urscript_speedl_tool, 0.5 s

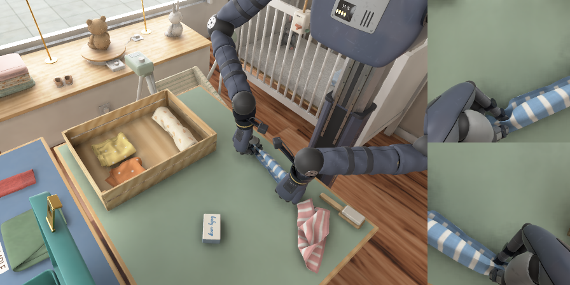R 182 781 706, 66 71 25, -60 69 -40, 0, tips 12 35 125, 17 49 125, 7 45 63, -10 43 56, -22 42 51. L 276 782 563, 45 71 55, 60 -69 40, 0, tips 14 -37 124, 22 -51 126, 6 -45 63, -10 -43 56, -22 -42 51. Base. Camera 1604, 2 72 69, 100 -3 0

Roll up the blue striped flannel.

speedl(in_tool([0.001, 0.002, -0.004, 0.00, 0.00, 0.00]), a=5) # right
rq_move(255) # right
set_thumb([-0.002, -0.015, 0.003]) # right
set_index([-0.004, 0.015, 0.004]) # right
set_middle([0.000, -0.001, 0.004]) # right
set_ring([0.001, 0.000, 0.004]) # right
set_little([-0.001, 0.000, 0.004]) # right
speedl(in_tool([0.001, -0.001, -0.004, 0.00, 0.00, 0.00]), a=5) # left
rq_move(254) # left
set_thumb([-0.002, 0.013, 0.004]) # left
set_index([-0.002, -0.011, 0.004]) # left
set_middle([0.000, 0.001, 0.006]) # left
set_ring([-0.001, 0.001, 0.004]) # left
set_little([0.000, 0.002, 0.003]) # left
set_base([0.000, 0.000, 0.000])
